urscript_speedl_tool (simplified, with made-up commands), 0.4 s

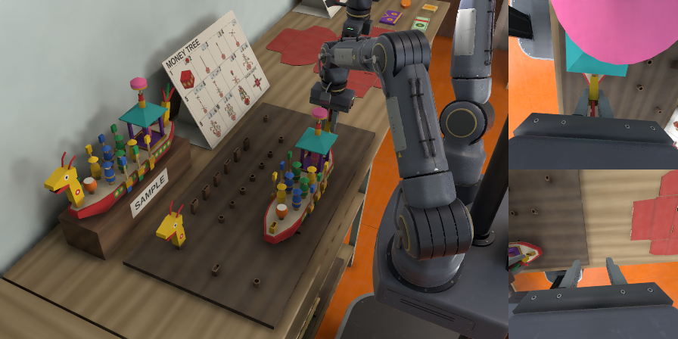R 294 722 1381, -1 100 1, 44 0 90, 48. L 212 830 1164, 0 100 1, -90 0 45, 15. Base. Camera 1746, 0 65 76, 100 0 0

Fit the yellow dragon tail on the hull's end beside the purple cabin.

right: speedl(in_tool([0.000, 0.000, 0.000, 0.00, 0.00, 0.00]), a=5)
right: rq_move(144)
left: speedl(in_tool([0.000, 0.001, 0.007, 0.00, 0.00, 0.00]), a=5)
left: rq_move(224)
set_base([0.000, 0.000, 0.000])
